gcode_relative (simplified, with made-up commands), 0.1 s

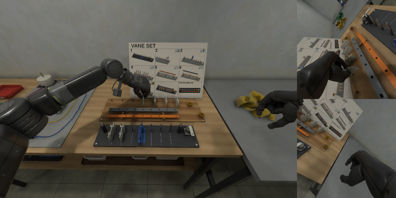R 400 -383 972, 0 -1 -100, 100 -1 0, 21, tips 15 21 124, 15 72 125, 6 43 74, -10 40 66, -21 39 59. L 615 24 879, 26 -5 -96, -8 99 -7, 0, tips 15 -39 124, 17 -52 125, 6 -43 70, -10 -40 62, -21 -40 56. Base. Head 0 32. Camera 170 -2 1264, 74 0 -67, 0 -100 0

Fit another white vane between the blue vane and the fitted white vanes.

T1 G91 G1 X0.0 Y0.0 Z0.0 A0.0 B0.0 C0.0 S21.3
T2 G91 G1 X-6.1 Y1.2 Z18.2
T2 M100 (middle) 0.0 0.0 -1.5
T2 M100 (ring) 0.1 0.1 -1.5
T2 M100 (little) -0.5 -0.1 -1.6
